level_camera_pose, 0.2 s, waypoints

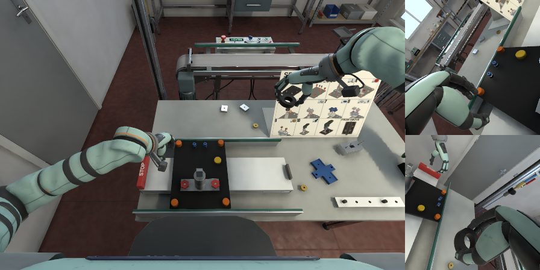R 250 376 383, 0 100 0, -87 0 50, 38, tips 13 13 104, 18 63 105, 4 64 105. L -120 532 295, -1 100 -2, -38 -3 -92, 37, tips 13 -15 104, 20 -64 105, 5 -64 105. Base. Head 0 54. Camera 717, 0 82 57, 100 0 0
R563594346500600500413500550038t500500500i500500500m500500500 L470633324499600498462497408037t500500500i500500500m500500500 B500500500 E500500

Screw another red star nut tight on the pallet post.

R562594346500600500413500550023t500517497i499490498m500494499 L469636322494600492451490414037i500499500
